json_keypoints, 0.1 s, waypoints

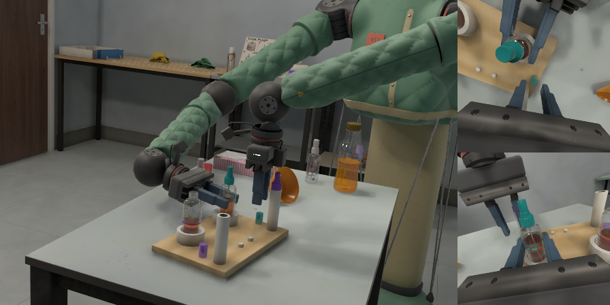R 919 56 68, -24 96 -14, 97 24 0, 35. L 862 99 79, 0 0 -100, -93 -36 0, 30. Base. Camera 1727 756 449, -73 -64 -25, -67 73 9
{"right": {"points": [947.1, -59.1, 85.3, 892.2, 49.7, 68.5, 945.1, 62.7, 68.4]}, "left": {"points": [862.1, 98.3, 198.7, 838.9, 89.6, 78.6, 885.9, 107.9, 78.8]}, "base": [0.0, 0.0, 0.000]}

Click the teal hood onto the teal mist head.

{"right": {"points": [945.7, -58.9, 84.5, 893.5, 51.1, 68.6, 943.7, 62.8, 68.7]}, "left": {"points": [862.2, 97.6, 198.8, 838.7, 89.2, 78.8, 885.9, 107.1, 78.9]}, "base": [0.1, -0.1, -0.001]}
